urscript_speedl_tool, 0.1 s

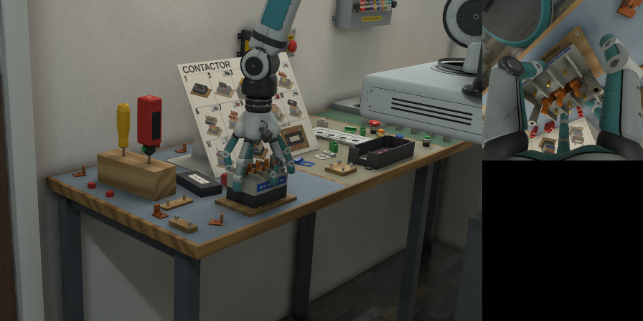R 53 483 1417, 1 100 0, -72 1 70, 82, tips 0 -53 145, 89 -29 145, 24 39 145, -25 41 145, -89 -29 145. Base. Camera 548, 1 30 95, 100 -4 0

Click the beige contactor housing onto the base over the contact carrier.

speedl(in_tool([0.007, 0.003, -0.065, 0.00, 0.00, 0.00]), a=5)
rq_move(148)
set_thumb([0.000, 0.000, 0.000])
set_index([0.000, 0.000, 0.000])
set_middle([0.000, 0.000, 0.000])
set_ring([0.000, 0.000, 0.000])
set_little([0.000, 0.000, 0.000])
set_base([0.000, 0.000, 0.00])
